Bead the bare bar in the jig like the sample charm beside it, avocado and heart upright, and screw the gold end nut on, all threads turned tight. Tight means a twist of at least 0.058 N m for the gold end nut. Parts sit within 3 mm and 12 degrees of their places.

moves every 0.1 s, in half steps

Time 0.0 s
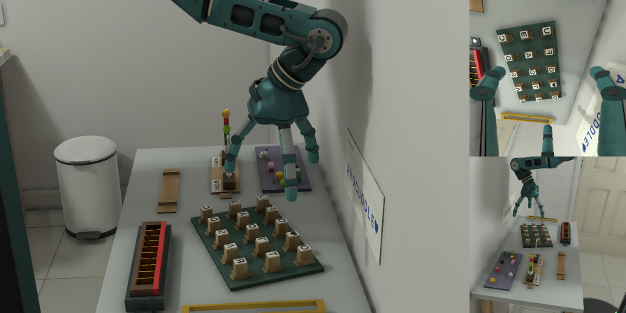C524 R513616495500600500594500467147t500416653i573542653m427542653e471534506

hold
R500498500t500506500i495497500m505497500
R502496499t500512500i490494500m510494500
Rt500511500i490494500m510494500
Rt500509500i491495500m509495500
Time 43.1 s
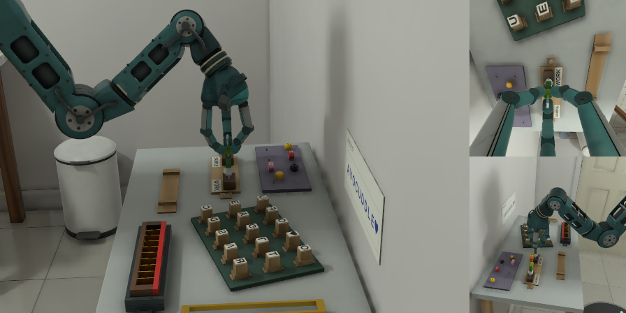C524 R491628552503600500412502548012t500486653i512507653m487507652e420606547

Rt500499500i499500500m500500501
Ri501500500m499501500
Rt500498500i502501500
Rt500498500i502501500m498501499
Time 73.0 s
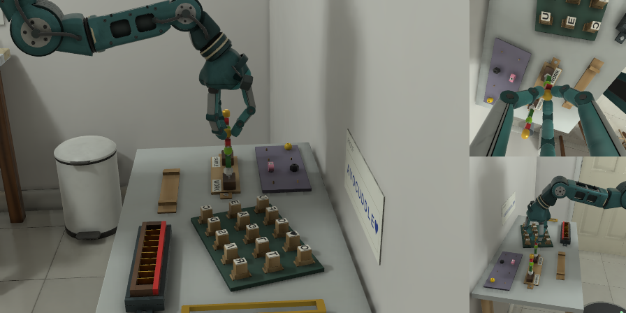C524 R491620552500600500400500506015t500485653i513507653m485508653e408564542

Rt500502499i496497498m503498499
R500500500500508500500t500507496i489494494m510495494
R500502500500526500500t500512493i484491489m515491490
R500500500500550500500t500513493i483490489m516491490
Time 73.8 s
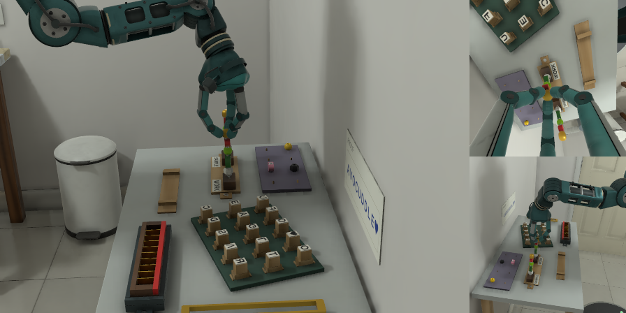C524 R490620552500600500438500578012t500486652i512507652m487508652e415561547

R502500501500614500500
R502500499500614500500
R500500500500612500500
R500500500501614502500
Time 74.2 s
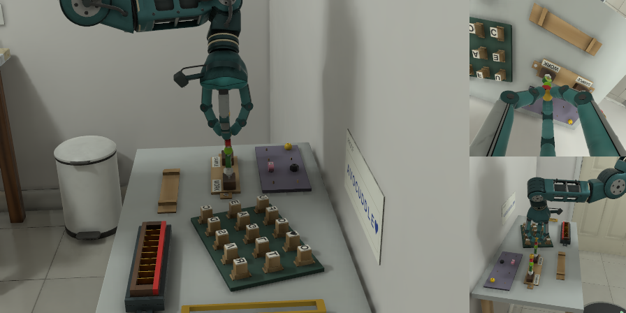C524 R491620552501600500513499599012t500486652i512507652m487508652e428553551

R502498499501614502500
R502498499500614500500
R502500499498612501500
R499500498501612502500
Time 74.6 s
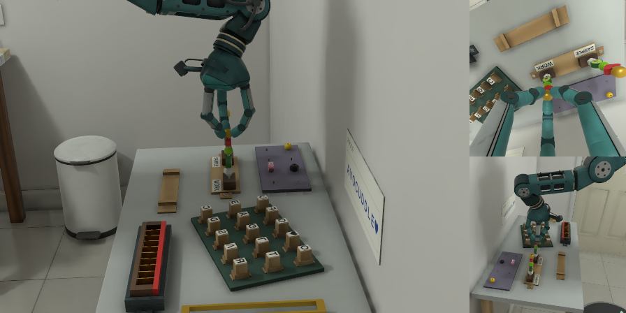C524 R491620553501600500581500558012t500486652i512507652m487508652e442541551

R499498498500614500500
R499500498500614500500
R499500498500614500500
R499500498502614499500
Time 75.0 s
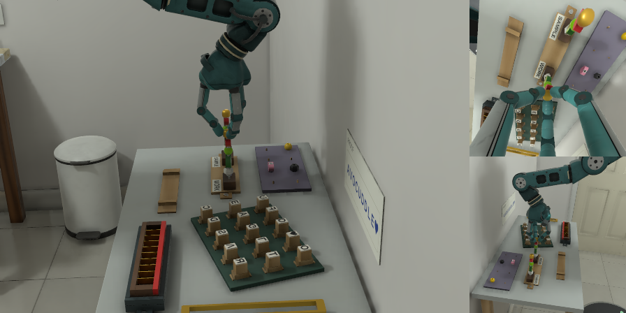C524 R491620552500600499598499481012t500486652i512507652m487508652e448537545

R498500499502612499500
R498500499500612500500
R499500498500614500500
R500500500502614499500
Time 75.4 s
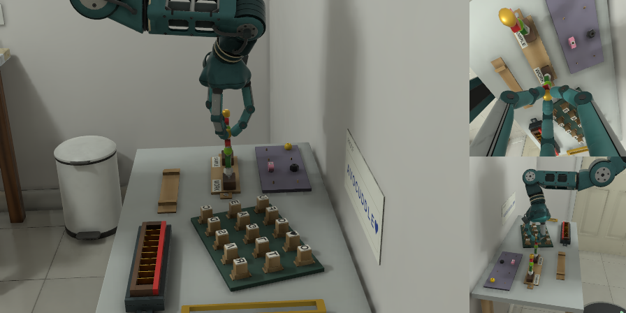C524 R491620552500600499554499416012t500486652i512507652m487508652e437548538

R498500501502614499500
R498500499500614500500i484491491
R498500501500612500500
R498500501500612500500
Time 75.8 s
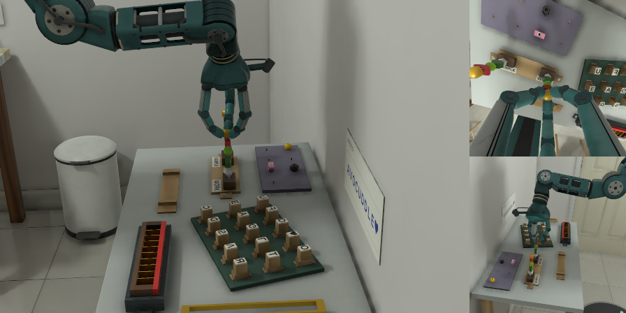C524 R491620552499600500476500403012t500486652i512507652m487508652e423558536

R498500501500614500500
R498500501500614500500
R498500501499610498500
R499500502499604498500
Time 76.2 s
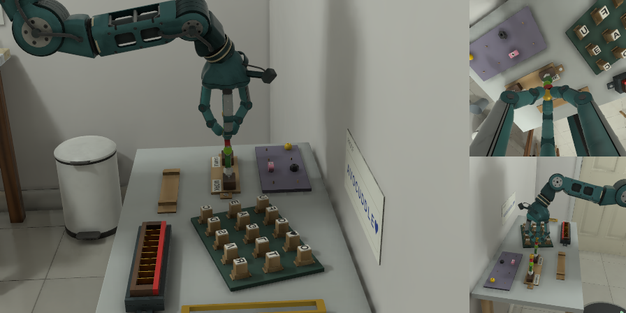C524 R491620552500600500414500449012t500486652i512507652m487508652e411563539

R501500502499570498500
hold
Rt500510495i487493492m513493493
Rt500508496i489494494m510494494
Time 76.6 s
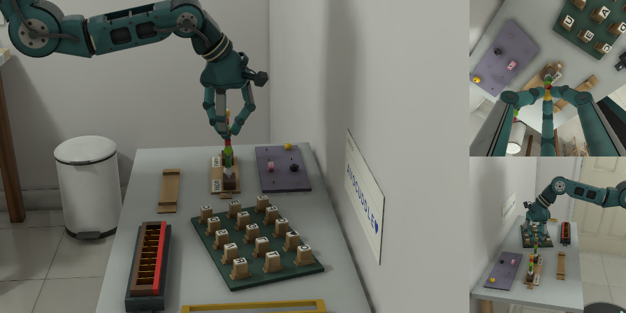C524 R491620552500600500405500469012t500486652i512507652m487508652e408564540

Rt500506497i491495496m508495496
Rt500503499i496498499m503498499
R498500501500496500500t500500499i501500500m500500501
R498502501500486500500t500499500m499500500
R500502500501474502500t500499499i501501499m499501499
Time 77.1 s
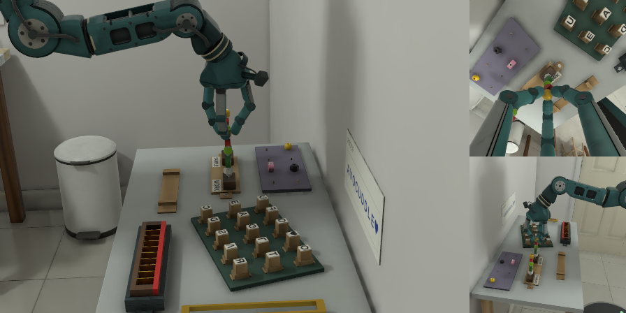C524 R491620552500600500406500465015t500484652i513508653m485508653e408564540

R499502498501444502500t500498500i502501499m498501499
R499500498500414500500t500496500i505503500m496502500
R502500499500396500500t500495500i505503500m496502500
R502500501500392500500t500497500m498501500
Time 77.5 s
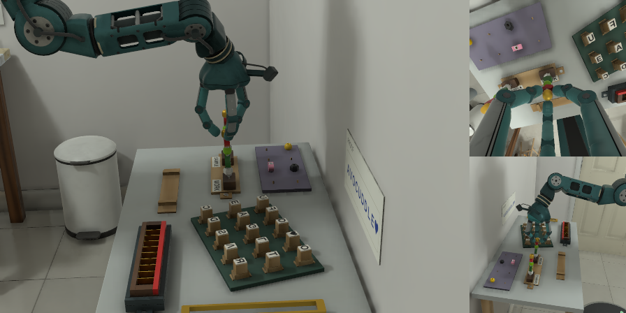C524 R490620552499600499437499422023t500480652i517510653m482510652e414562538

R502500499500390500500
R502500499502390499500
R502498499502392499500
R502498499500392500500
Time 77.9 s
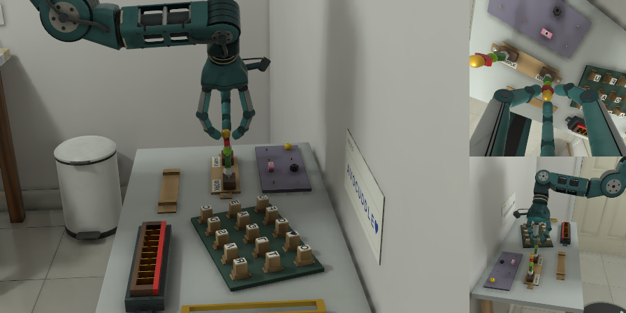C524 R491620552500600500510500401026t500479652i519511653m482511652e427556536

R500500500500392500500
R501500502501392502500
R501498502501392502500
R502498501500392500500
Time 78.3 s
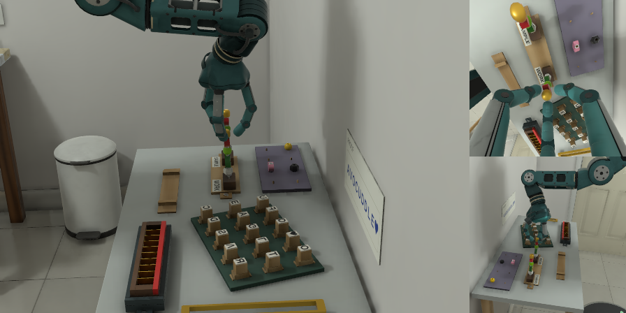C524 R491620552500600500577500436026t500479652i519511653m482511652e440545539

R500500500500392500500
R498500501500392500500
R499498502500392500500
R501498502498392501500
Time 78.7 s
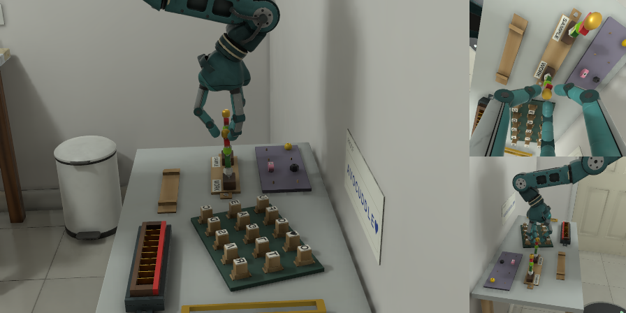C524 R491620552501600501600499508026t500479652i519511653m482511652e448536546

R501500502498392501500
R500500500500392500500
R498502501500392500500
R498500501499392498500
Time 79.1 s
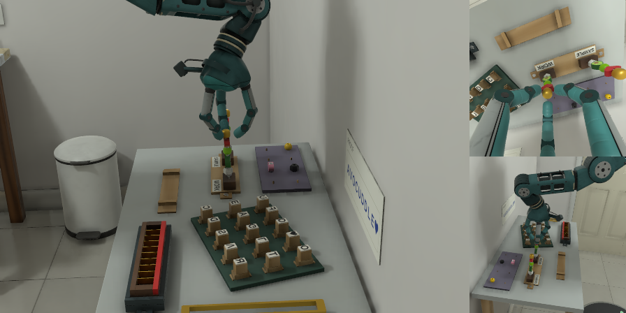C524 R491620552500600501565499576026t500479652i519511653m482511652e441543551

R498500501500392500500
R498500499498392501500
R498500499498392501500
R498500501500392500500
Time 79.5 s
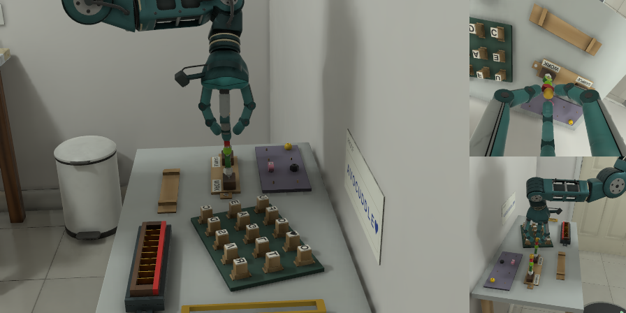C524 R491620552500600500494500600026t500479652i519511653m482511652e427554551

R498500501500392500500
R498500499500392500500
R498502499500392500500
R499502498502392499500
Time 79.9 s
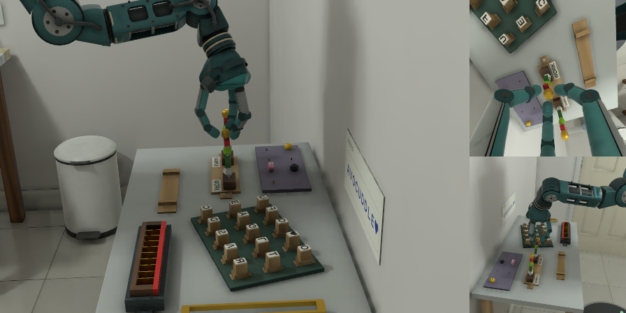C524 R491620553499600500426499567026t500479652i519511653m482511652e415561546

R500500500501390498500
R501500498501396498500
R501500498499430498500
hold
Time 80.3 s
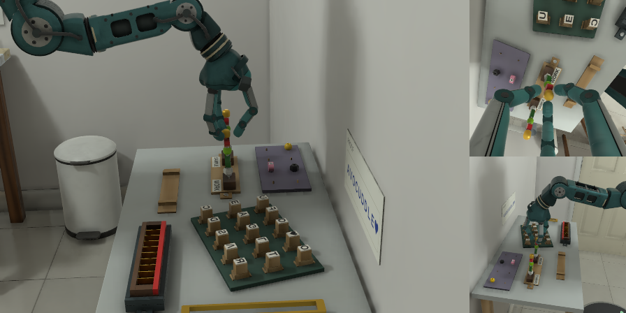C524 R491620552500600500400500506026t500479652i519511653m482511652e408564542

R500500500
R500500500500500500500
hold
hold
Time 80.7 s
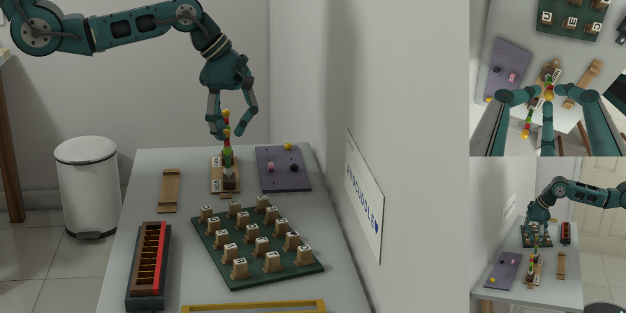C524 R491620552500600500400500504026t500479652i519511653m482511652e408564542

Rt500501500i498499500m501499500
R498500501500502500500t500504500i496497500m503498500
hold
R500500500501504502500t500504501i495497500m503498501
R500500500t500504501i495497500m503498501
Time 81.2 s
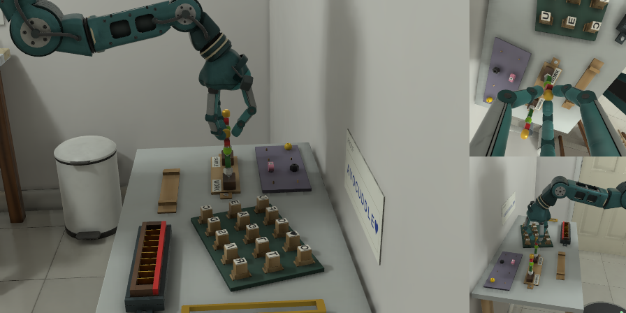C524 R491620552500600500400500505018t500483652i515509653m484509652e408564542

R500500500500502500500t500505500i495497500m504498500
R500500500500502500500t500501500i499500500m503498500
R500500500500508500500t500505497i493496496m507496496
R500502500500526500500t500510495i487492492m513493493
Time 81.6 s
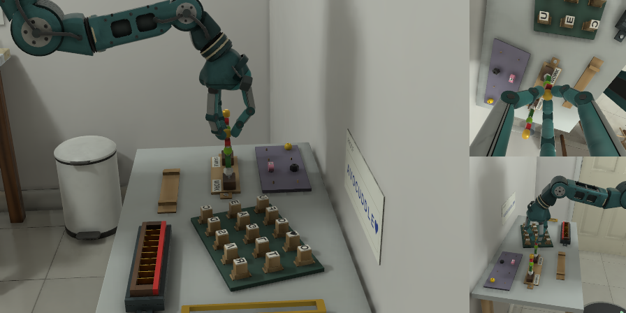C524 R491620552499600500400499508014t500485653i513508653m486508653e408564542

R500502500500550500500t500512494i485491491m515492491
R501500502500578500500t500509495i488493493m511494493
R501500502500600500500m511494494
R502500501500612500500t500510495i487492492m512493493
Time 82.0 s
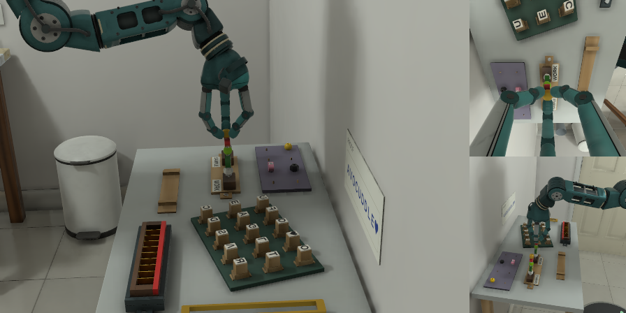C524 R490620552499600501417499555012t500486652i512507652m487508652e412563545

R502500501498614501500t500511495i485491491m514492492
R502500499498614501500t500513494i484491490m516491491
R502500499500614500500
R500500500500614500500
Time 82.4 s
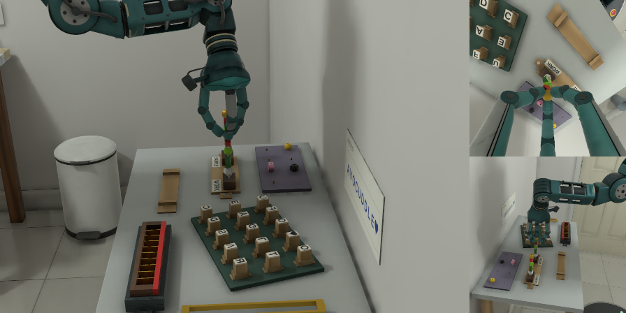C524 R491620552500600501484499599012t500486652i512507652m487508652e425556550

R500500500500612500500t500512494
R500500500500612500500
R502498499501614502500
R502498499501614502500
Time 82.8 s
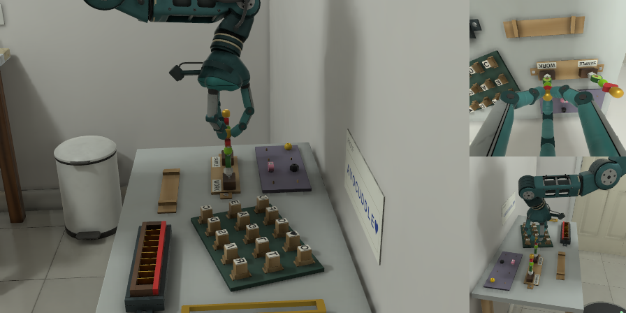C524 R491620553501600501560499580012t500486652i512507652m487508652e439545551

R501500498500614500500
R499500498500614500500
R499498498500614500500
R499500498500612500500
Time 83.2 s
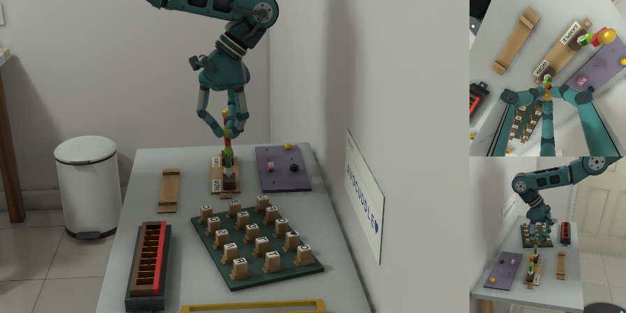C524 R491620552501600500599499511012t500486652i512507652m487508652e448537546

R499500498500612500500
R500500500502614499500
R500500500502614499500
R498500499500614500500
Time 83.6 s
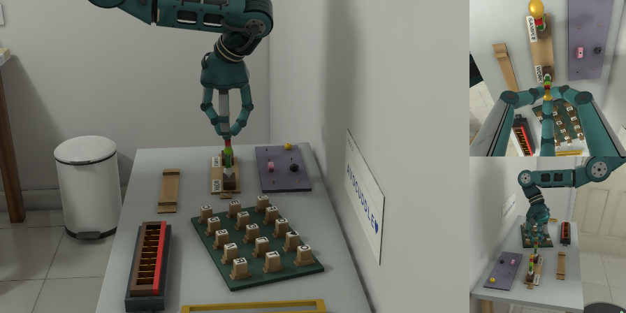C524 R491620552500600499577499436012t500486652i512507652m487508652e441545539

R498500499500614500500
R498500501502614499500
R498500501502612499500
R498500501500612500500
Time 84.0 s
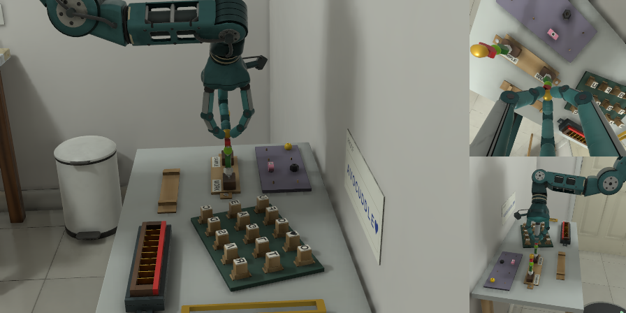C524 R491620552500600500506500400012t500486652i512507652m487508652e426556536

R498500499500614500500
R498500501500614500500
R498500501500612500500
R498500501498610501500
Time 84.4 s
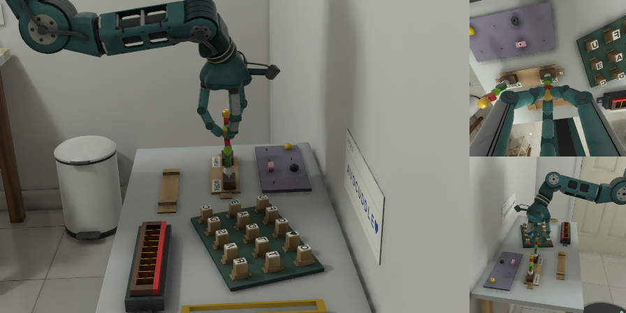C524 R491620552499600500432499427012t500486652i512507652m487508652e413562538

R500500500499604498500
R501500502499570498500
R501500502
R501500502500506500500t500510495i486492492m514492492
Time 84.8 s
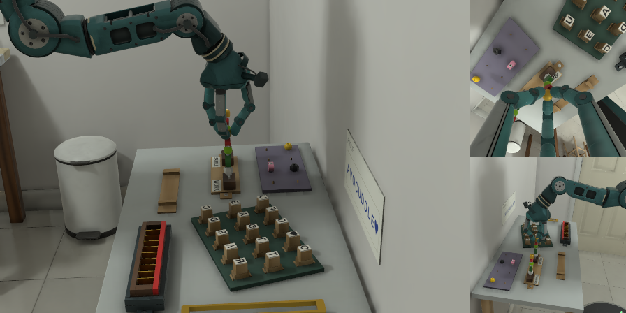C524 R491620552500600500405500469012t500486652i512507652m487508652e408564540

R500500500t500508496i489494494m511494494
hold
Rt500507497i491495495m509495495
R498500501500498500500t500503499i496498498m504498498
R498502501500494500500t500499500i501500500m499500500
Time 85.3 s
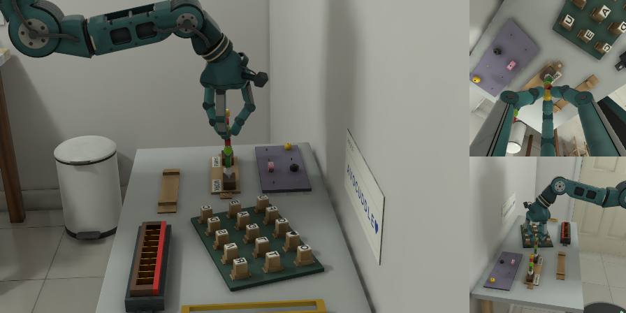C524 R491620552500600500405500469013t500485652i512507652m486508652e408564540

R499502498498486501500
R499502498498474501500t500498500i501501500m499501500
R500502500501444502500t500498500i502501500m498501500
R500500500501414502500t500496500i505503500m496502500
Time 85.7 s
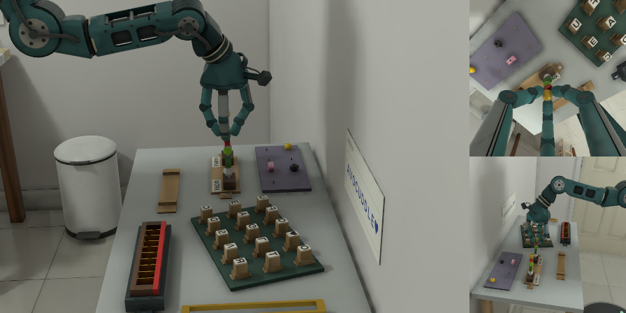C524 R490620552499600500414499449017t500483653i514508653m484509653e410564539

R502498499500396500500t500496500
R502500499500392500500m498501500
R502500499502390499500
R502500499502392499500
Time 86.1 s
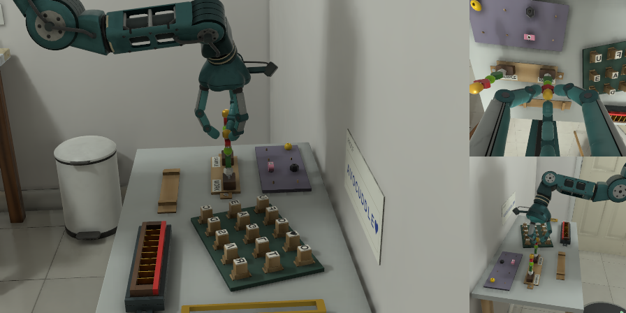C524 R491620552500600499472499404025t500479653i518511653m482511653e420560537

R502500499500392500500
R502498499500392500500
R501498502501392502500
R501500502501392502500
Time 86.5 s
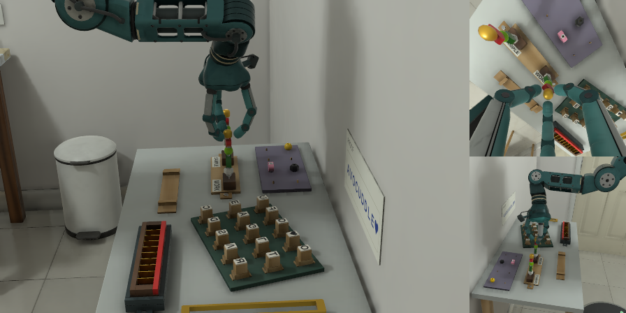C524 R491620552500600499547499412026t500479653i519511653m482511653e434551537

R501500502500392500500
R500498500500392500500
R500498500500392500500
R501498502500392500500
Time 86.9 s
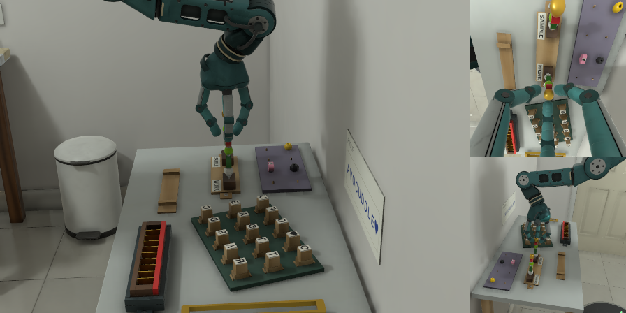C524 R491620552501600500595499470026t500479653i519511653m482511653e445540542

R499500502500392500500
R499500502498392501500
R498500501498392501500
R500500500500392500500
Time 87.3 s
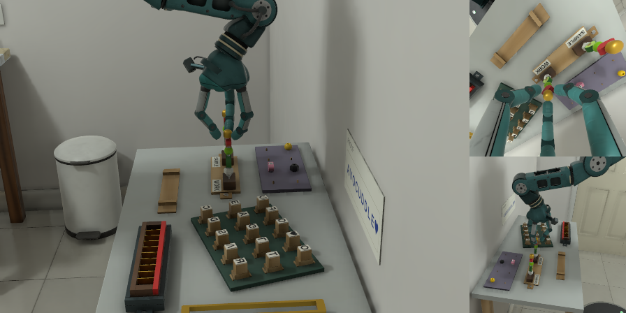C524 R491620552501600500589499545026t500479653i519511653m482511653e446538549

R500500500500392500500
R500500500498392501500
R498500501498392501500
R498500501500392500500
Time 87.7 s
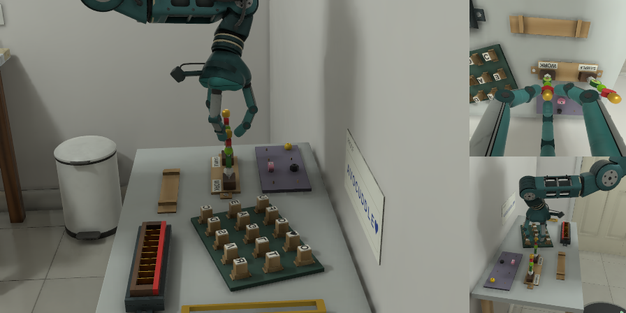C524 R491620552500600501532499595026t500479653i519511653m482511653e434549552

R498500499500392500500
R498500499500392500500
R498500499499392498500
R498500501499392498500
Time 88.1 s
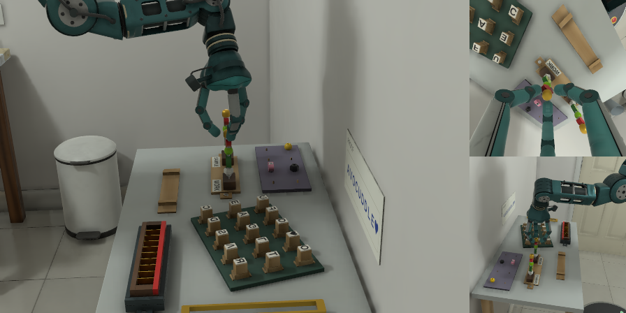C524 R491620552500600501457499590026t500479653i519511653m482511653e420558549

R498502499500392500500
R499502498500392500500
R499500498500392500500
R500500500500396500500
